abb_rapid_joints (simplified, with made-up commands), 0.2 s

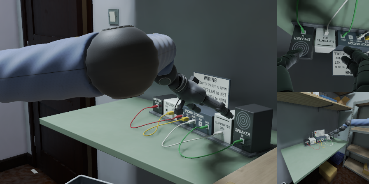R joints 125 72 -122 122 -46 -31 41, 836 -449 144, 82 -2 -57, 2 100 0, 112, tips 0 -68 176, 15 67 178, -15 66 178. Torso joints 543. Base. Camera -68 -1240 474, 58 78 -22, 80 -60 0
MoveAbsJ [124.7,71.7,-122.2,121.9,-46.2,-31.4,40.6], v10, fine, tool0;
g_MoveTo 112.1;
Set_thumb [0.0,-68.1,176.5];
Set_index [15.2,66.7,178.3];
Set_middle [-15.2,66.4,178.3];
Set_torso [542.7];
Set_base [0.0,0.0,0.0];

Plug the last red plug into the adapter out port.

MoveAbsJ [124.0,65.7,-121.6,123.6,-49.3,-32.0,48.1], v400, fine, tool0;
g_MoveTo 112.6;
Set_thumb [0.0,-68.6,176.3];
Set_index [15.2,67.1,178.3];
Set_middle [-15.2,66.8,178.2];
